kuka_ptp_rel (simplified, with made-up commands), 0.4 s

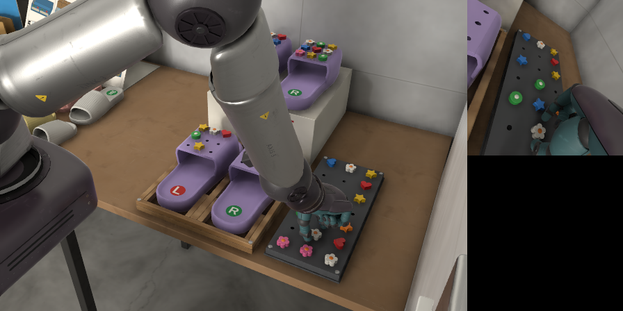R joints 79 62 27 106 -29 -13 -21, 399 -359 18, 3 -1 -100, 94 -34 4, 17, tips 15 24 125, 15 70 126, 6 43 74, -10 40 66, -21 39 59. Torso joints 748. Base. Camera -233 -516 656, 71 37 -59, 46 -89 0

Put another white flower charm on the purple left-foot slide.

PTP_REL {A1 0.04, A2 0.29, A3 -0.08, A4 -0.11, A5 -0.11, A6 -0.13, A7 -0.07}
GRIP(15.8)
SET_thumb({thumb_x 0.1, thumb_y 2.4, thumb_z 0.0})
SET_index({index_x 0.6, index_y -3.8, index_z 0.0})
